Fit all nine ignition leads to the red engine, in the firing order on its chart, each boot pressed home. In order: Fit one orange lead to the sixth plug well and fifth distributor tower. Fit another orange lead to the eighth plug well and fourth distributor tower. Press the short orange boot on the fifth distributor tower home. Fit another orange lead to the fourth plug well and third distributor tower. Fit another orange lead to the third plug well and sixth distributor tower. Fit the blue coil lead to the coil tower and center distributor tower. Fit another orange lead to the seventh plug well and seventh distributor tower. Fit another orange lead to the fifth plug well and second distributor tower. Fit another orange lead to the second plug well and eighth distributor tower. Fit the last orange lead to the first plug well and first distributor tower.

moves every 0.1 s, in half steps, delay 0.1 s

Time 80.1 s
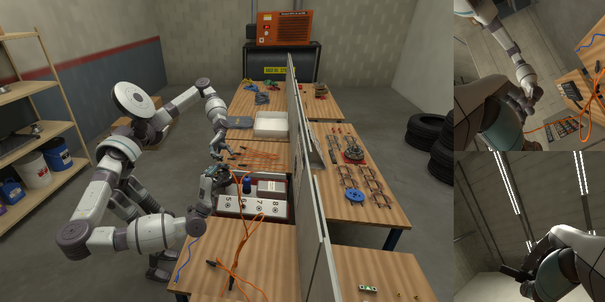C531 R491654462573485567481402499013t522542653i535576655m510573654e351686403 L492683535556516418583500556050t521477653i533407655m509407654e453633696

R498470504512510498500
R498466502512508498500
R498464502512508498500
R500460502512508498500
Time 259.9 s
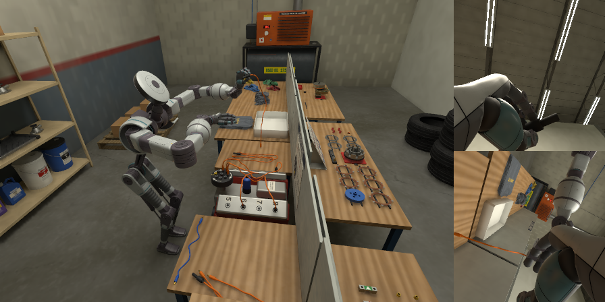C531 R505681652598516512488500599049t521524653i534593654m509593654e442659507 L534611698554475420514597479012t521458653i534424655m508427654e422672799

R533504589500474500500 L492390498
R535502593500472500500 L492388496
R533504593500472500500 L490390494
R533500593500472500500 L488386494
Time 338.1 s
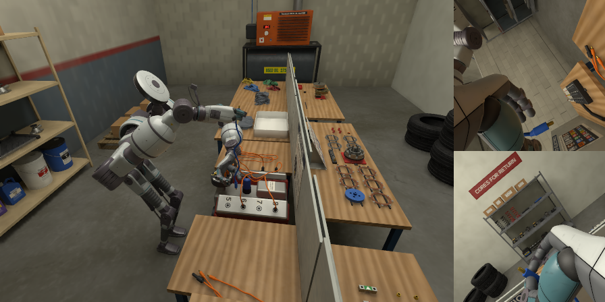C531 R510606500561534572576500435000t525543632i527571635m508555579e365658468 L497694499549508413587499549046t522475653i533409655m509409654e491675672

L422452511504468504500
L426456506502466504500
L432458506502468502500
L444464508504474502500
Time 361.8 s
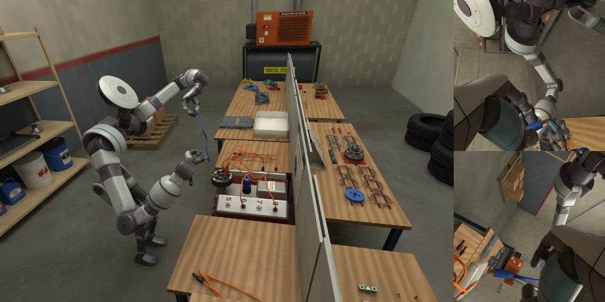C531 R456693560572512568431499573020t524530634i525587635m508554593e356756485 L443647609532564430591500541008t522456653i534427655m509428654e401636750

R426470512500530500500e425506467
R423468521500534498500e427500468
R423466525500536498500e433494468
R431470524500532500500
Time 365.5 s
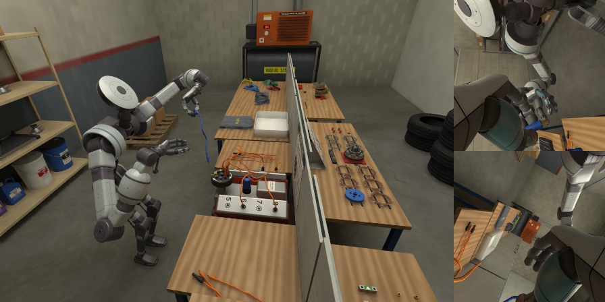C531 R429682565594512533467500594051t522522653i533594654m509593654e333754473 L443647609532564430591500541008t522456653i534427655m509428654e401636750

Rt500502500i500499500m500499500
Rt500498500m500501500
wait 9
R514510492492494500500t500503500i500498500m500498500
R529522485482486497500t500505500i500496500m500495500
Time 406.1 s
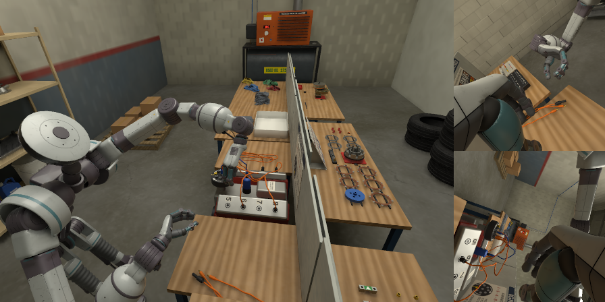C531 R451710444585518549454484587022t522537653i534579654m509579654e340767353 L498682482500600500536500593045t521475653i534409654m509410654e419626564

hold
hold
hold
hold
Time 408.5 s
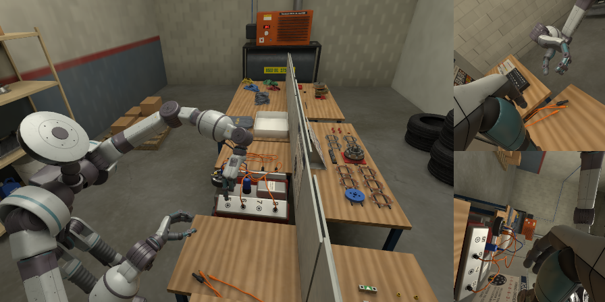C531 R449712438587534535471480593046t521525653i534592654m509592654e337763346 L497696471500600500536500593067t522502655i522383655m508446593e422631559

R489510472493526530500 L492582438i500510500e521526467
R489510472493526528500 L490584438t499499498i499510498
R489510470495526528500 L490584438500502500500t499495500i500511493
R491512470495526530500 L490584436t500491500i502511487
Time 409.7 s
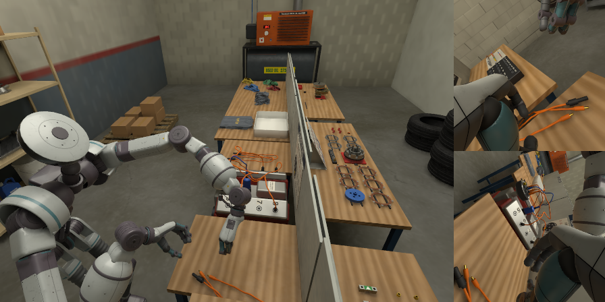C531 R442722416554583484536495593049t521523653i534593654m509593654e349749338 L491750430499600500537500593019t524471633i526417635m508446593e435657530

R497506482497516518500 L490584440t501503500i500500501e508562448
R498504490498508510500 L492590452t500500499i500499500e507578460
L495590466498500498500t500496498i500501500e505578472
R500500502500500500500 L499580484t501487496i502512495m500500498
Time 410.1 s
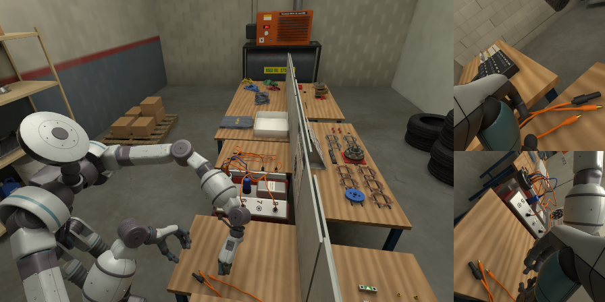C531 R442723413545587479543500590049t521523653i534593654m509593654e352746338 L489768419499600501538500593017t524469633i526418635m508446592e437672520

L498562496t500499500i500499500m500500501
L500530500t499500501i499496501m500500501
Lt499503502
hold
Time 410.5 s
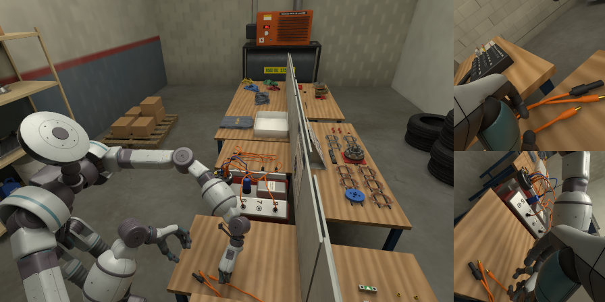C531 R442723414545587479543500590049t521523653i534593654m509593654e352747338 L489777419500600500538500593014t524466633i526418635m509446593e437677518

hold
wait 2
L502500502
R500500502
hold
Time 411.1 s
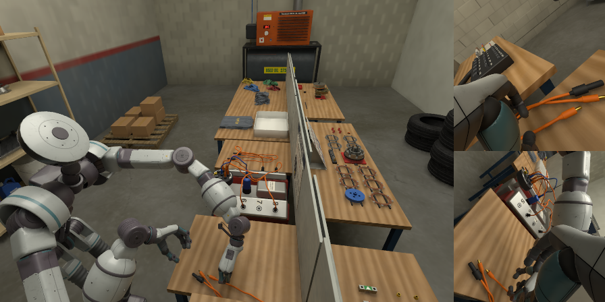C531 R442723414545587479543500590049t521523653i534593654m509593654e352747338 L490777419500600500538500593014t524466633i526417635m509446593e437677519

hold
hold
L476512505500502500500t500498500i500502500
L452526512500504500500t500497499i500503499
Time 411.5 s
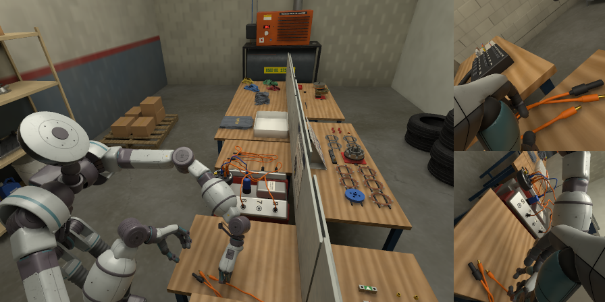C531 R442723414545587479543500590049t521523653i534593654m509593654e352747338 L490777419500600500538500593014t524466633i526417635m509446593e437677519

L435536518500506500500t501488496i502511496m500500497
L435536520500508500500t500498500i500502500m500501500
L447534514t501494498i501506498m500500499
L466528509500504502500t500506502i499496502m500500502
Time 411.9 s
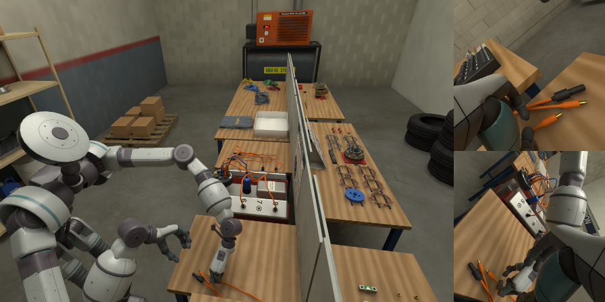C531 R441723414545587479543500590049t521523653i534593654m509593654e352747338 L476784423501600500542500591004t524459632i527423633m509446592e437677527

L482522505t500504501
L490520504500502500500i499496502
L496520502
L496520500
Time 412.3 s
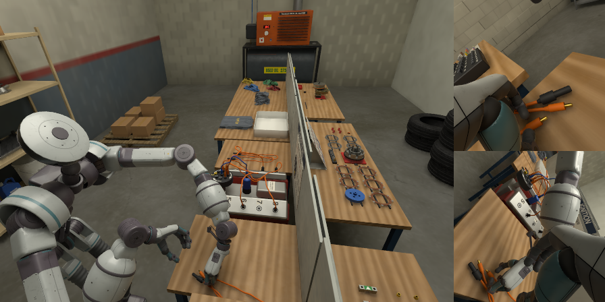C531 R442723414545587479543500590049t521523653i534593654m509593654e352747338 L472789424500600500543500590010t524463633i526421635m509446593e437679528

L498520500
L498520500
hold
L500512502
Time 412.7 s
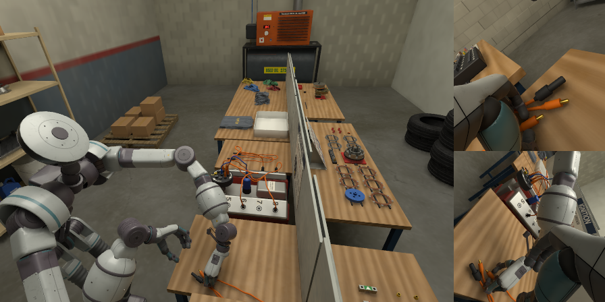C531 R441723414545587479543500590049t521523653i534593654m509593654e352747338 L472791423500600500543500590010t524464633i526421635m509446593e436681527

hold
Li500500501
L500512502
L500510502i500499502
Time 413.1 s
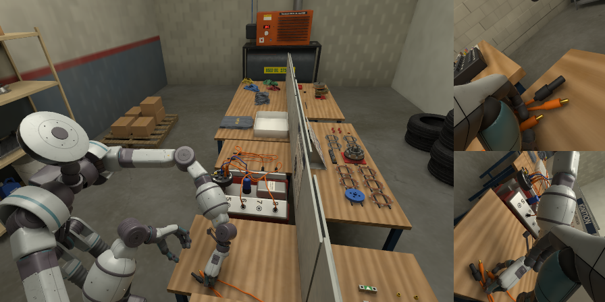C531 R441723414545587479543500590049t521523653i534593654m509593654e352747338 L472791423500600499543501590010t524464633i526421634m509446593e436682528

L500506502
L500504502t500497500i500502501
Lt500495500i501505500
hold
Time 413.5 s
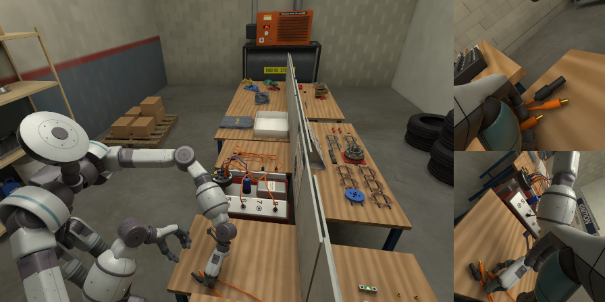C531 R441723414545587479543500590049t521523653i534593654m509593654e352747338 L472791423500600499543501590009t524462633i526421636m509446593e436681528

Li500502500
Lt500498500i500500499
hold
Lt500498500
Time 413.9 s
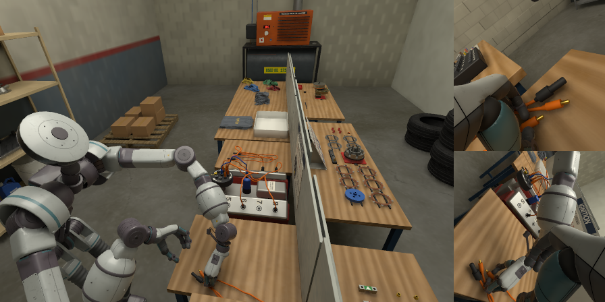C531 R441723414545587479543500590049t521523653i534593654m509593654e352747338 L472791423500600499543501590004t524458633i526421635m509446593e436681528

Lt500497500i500500501
Li500500501
Lt500497500
hold
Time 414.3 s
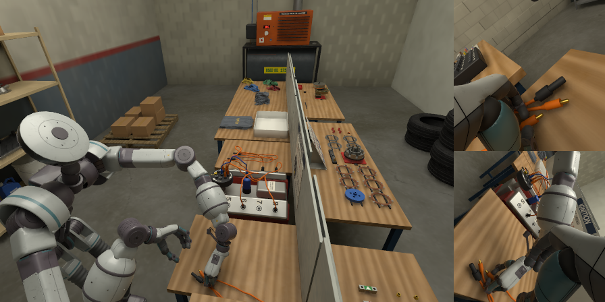C531 R441723414545587479543500590049t521523653i534593654m509593654e352747338 L472791423500600499543501590002t524456633i526421635m509446593e436681528

Lt500498500
Lt500498500
Lt500498500
Lt500498500
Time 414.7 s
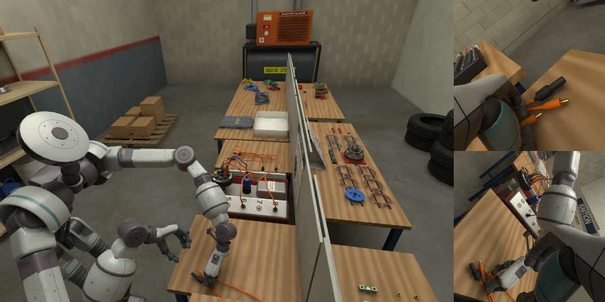C531 R441723414545587479543500590049t521523653i534593654m509593654e352747338 L472791423500600499543501590000t524454633i526421636m509446593e436681528

Lt500500499i501503499
Lt500495497i501508497m500500497
Lt501490494i502513494m500501496
Lt502489494i503513494
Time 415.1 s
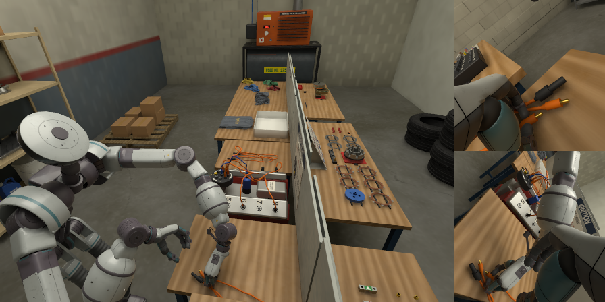C531 R441723414545587479543500590049t521523653i534593654m509593654e352747338 L472791423500600499543501590000t524452632i526422635m509446592e436681528

Lt502490495m500500496
Li502512495m500500496
Lm500500496
Lm500500496
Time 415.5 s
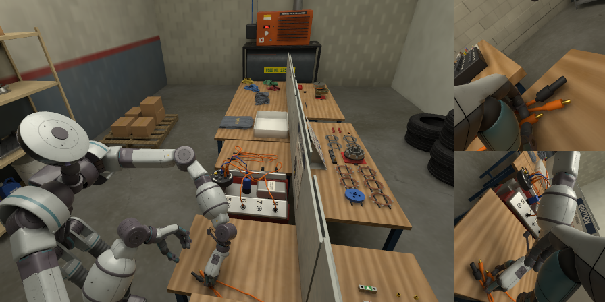C531 R441723414545587479543500590049t521523653i534593654m509593654e352747338 L472791423500600499543501590000t524451632i527423634m509446586e436681528

Lm500500496
hold
L502500502t502490495m500500496
L502490502
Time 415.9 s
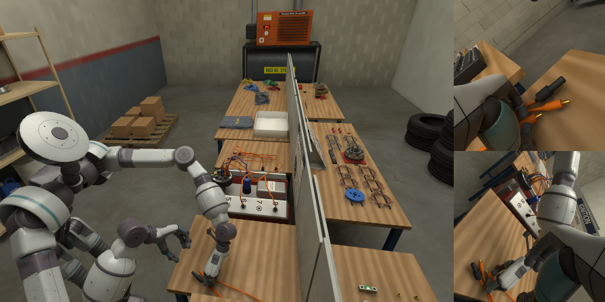C531 R441723414545587479543500590049t521523653i534593654m509593654e352747338 L472791423500600499543501590000t524451632i526423634m509446582e436681528

L500480502
L500472502i502512495m500498499
L500470502
L500470500
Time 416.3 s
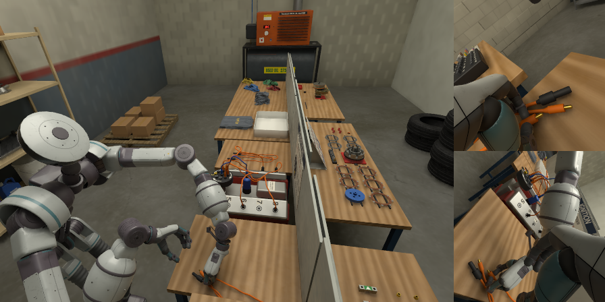C531 R442723414545587479543500590049t521523653i534593654m509593654e352747338 L472787424500600500543500590000t524451632i526424635m509445579e437677529

L500474500
L502474500498498502500
L504472500496494504500
L508470498492488504500
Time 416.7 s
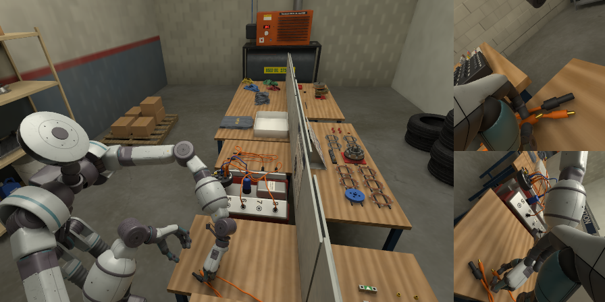C531 R442723414545587479543500590049t521523653i534593654m509593654e352747338 L472781424500600499543501591000t524452632i526424635m509444579e436673531

L510470498488484506500
L510472498484480505500
L512474498484478507500
L512474496484478507500
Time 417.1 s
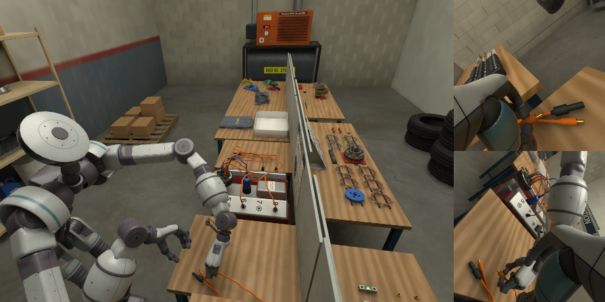C531 R441723414545587479543500590049t521523653i534593654m509593654e352747338 L474775423497599490531511595000t524452632i526424635m509444579e436674538

L512476498484478507500
L512476498484478507500
L512474498484478507500
L510476498484478509500
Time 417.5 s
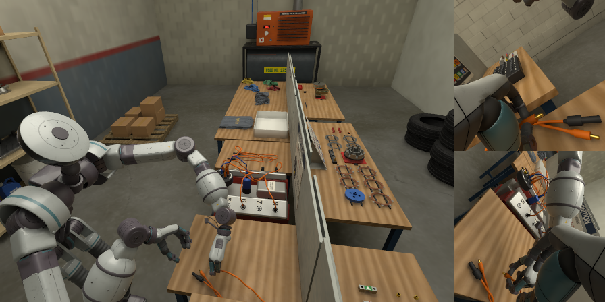C531 R442723414545587479543500590049t521523653i534593654m509593654e352747338 L477769422494597478514522596000t524452632i526424635m509444579e434676546

L512476498484478509500
L512476498484478509500
L510476496484480509500
L510478498486480510500
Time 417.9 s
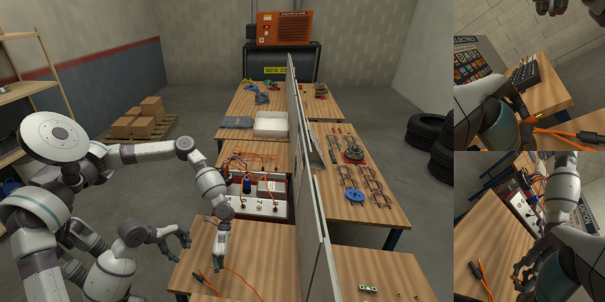C531 R442723414545587479543500590049t521523653i534593654m509593654e352747338 L479764421491594468499532595000t524452632i526424635m509444579e433678552

L510476496486478510500
L512474496486478510500
L512476498486478512500
L510476498486478512500
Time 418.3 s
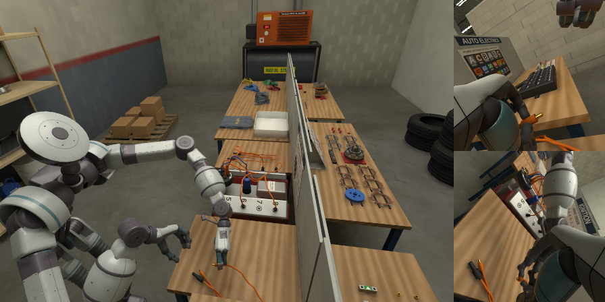C531 R442723414545587479543500590049t521523653i534593654m509593654e352747338 L481758420490589456480542589000t524452632i526424635m509444579e431682558

L512478498486478512500
L512478496484480511500
L514478496486480512500
L516482499486478512500
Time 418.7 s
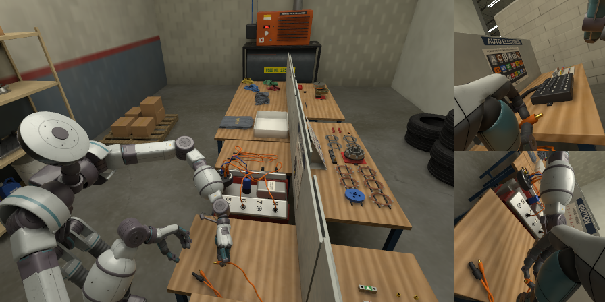C531 R442723414545587479543500590049t521523653i534593654m509593654e352747338 L484753419490584446465547581000t524452632i526424635m509444579e430685562

L516480497486478512500
L516484497486478512500
L520484497486478512500
L522486497486480514500
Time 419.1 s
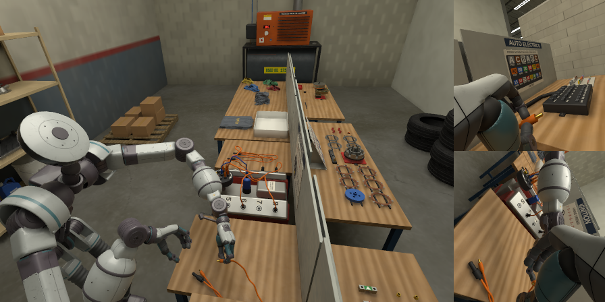C531 R442723414545587479543500590049t521523653i534593654m509593654e352747338 L488749418493576436446551567000t524452632i526424635m509444579e428691566

L520486497488480514500
L520484497488480514500
L518484495488478514500
L518484495486478514500
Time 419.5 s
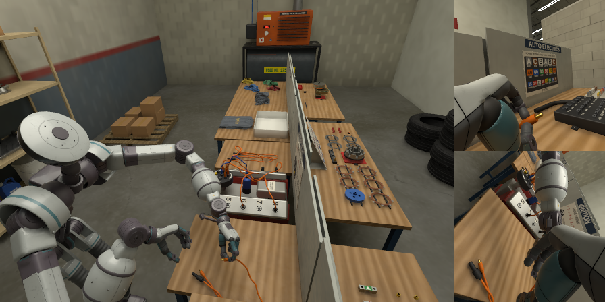C531 R442723414545587479543500590049t521523653i534593654m509593654e352747338 L493745417495569428432550554000t524452632i526424635m509444579e427695567

L520482495486480514500
L520486497488480514500
R508508498502502504500t500505500i500498500m500497500 L520484497488480514500
R522526497508504512500t500507500i500496500m500495500 L520486497488480514500
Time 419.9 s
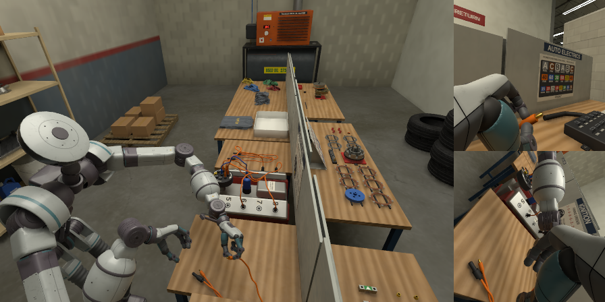C531 R442723414545587479543500590049t521523653i534593654m509593654e352747338 L497742416499562421420547538000t524452632i526424635m509444579e426701567

R538544497513506518500 L520486495488480514500
R548556498517508523500i500496500m500495500 L520486495488478514500
R554562494519510527500i500496500 L520484495488478514500
R554562494519510527500t501510498i499496500m500496499 L520484495487480516500
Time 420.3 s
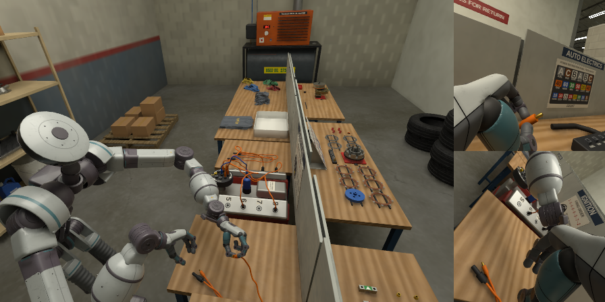C531 R449733413531594486547497588037t522530653i534588654m509587654e355751344 L502738415505555416411541521000t524452632i526424635m509444579e425706566

R554562494519510527500t500501500i500500501m500499500 L520482495487480516500
R554562496519510527500t500502500i500499500m500499500 L520484497487480516500
R554564494519510525500t499495501m500501501 L518484497488480514500
R554564494519510525500i500499500 L520482495488480514500
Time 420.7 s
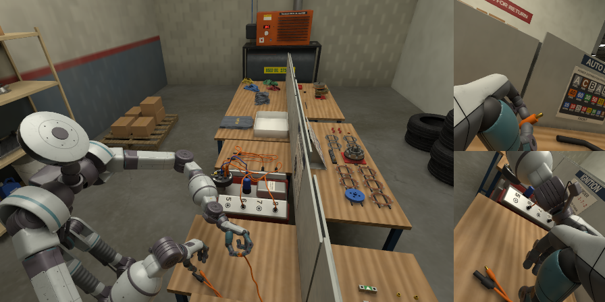C531 R459745413512599497554496584032t522533653i533586655m509585654e358753349 L505735413510548413406532507000t524452632i526424635m509444579e424709564

R548570494515508523500 L520484493487480516500e503512480
R538580495511506516500 L520482493487480516500
R522582499508504510500 L520482495489480516500
R506572498 L518484495489480516500
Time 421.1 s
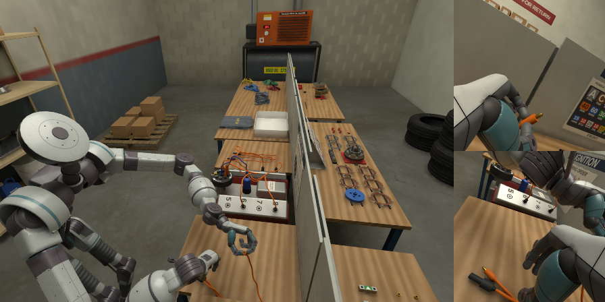C531 R469762412495599509559496580035t521530653i534586655m509586655e362757356 L511731412519541411403520489000t524452632i526424635m509444579e425713559

R500546498 L520480495489480516500
R498522500 L518484495489480516500
L518482493490480514500
L516486495490482514500e505504474
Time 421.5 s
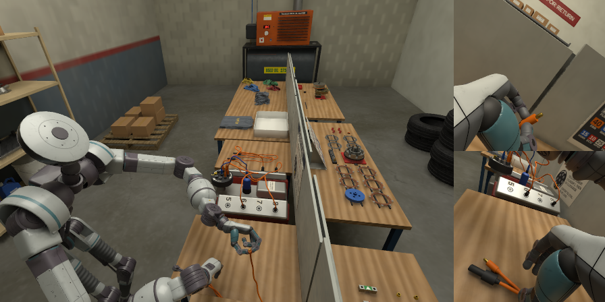C531 R469771412494599510560496580035t521530653i534586655m509586655e360759357 L515727411527536411404507474000t524452632i526424635m509444579e426715554

R500500500 L514488496494486510500
hold
L500500500500498502500
hold
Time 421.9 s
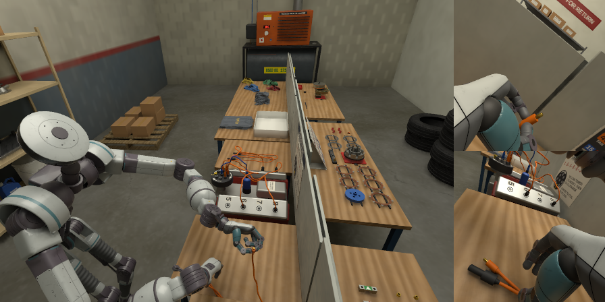C531 R469771412494599510560496580035t521530653i534586655m509586655e360758357 L518725410532534412406500466000t524452632i526424635m509444579e426715551

L500498500
hold
hold
hold
L500498500
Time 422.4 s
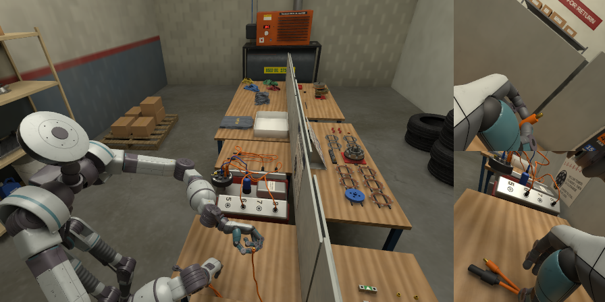C531 R469771412494599510560496580035t521530653i534586655m509586655e360758357 L518725410532534412406500466000t524452632i526424635m509444579e426715551

hold
hold
hold
R474516513500502500500t500501500i500499500m500499500
R447534524500504500500t501510498i500495499m500495499
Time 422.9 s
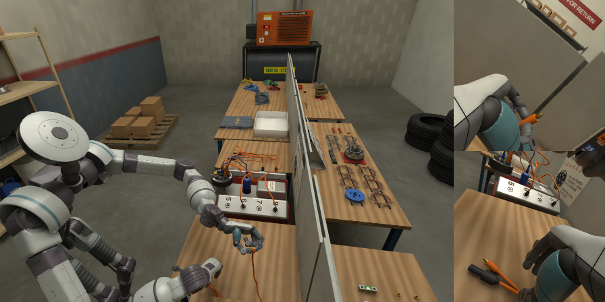C531 R468771413494599510560496580035t521530653i533585655m509585655e358759356 L518725410532534412406500466000t524452632i526424635m509444579e426715551

R435544528500504500500t500502500i500498500m500498500
R441540526500504500500t500508498i500496499m500496499
R459534521t499497501i500501500m500501500
R478530511
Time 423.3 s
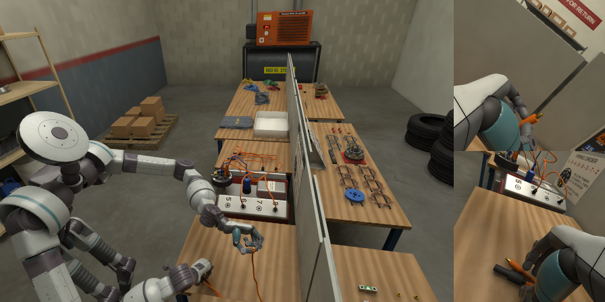C531 R455780418495599510562496578024t522537652i534582654m509582654e346766356 L518725410532534412406500466000t524452632i526424635m509444579e426715551

R492524504i500501501
R496524502
R498522502
R498522502
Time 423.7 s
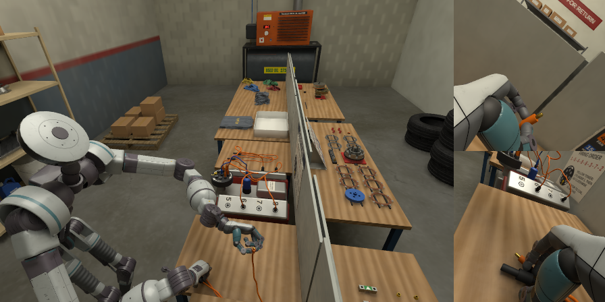C531 R454784419495599510562496578029t521533653i533582655m509583654e344767356 L518725410532534412406500466000t524452632i526424635m509444579e426715551

R498518502m500499501
Ri500502500
hold
Rt501500500i501503500
